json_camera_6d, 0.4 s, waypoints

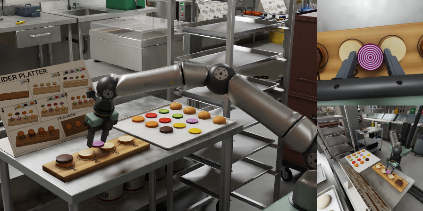R -216 125 1669, -24 81 53, 71 -23 66, 50. Camera 725, 0 -95 -32
{"arm": {"position": [-0.216, 0.125, 1.669], "rotation": [-0.659, -0.538, 0.525, 0.713, -0.227, 0.663], "gripper": 0.050}}

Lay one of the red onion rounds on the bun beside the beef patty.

{"arm": {"position": [-0.250, 0.148, 1.652], "rotation": [-0.659, -0.542, 0.522, 0.713, -0.227, 0.664], "gripper": 0.049}}
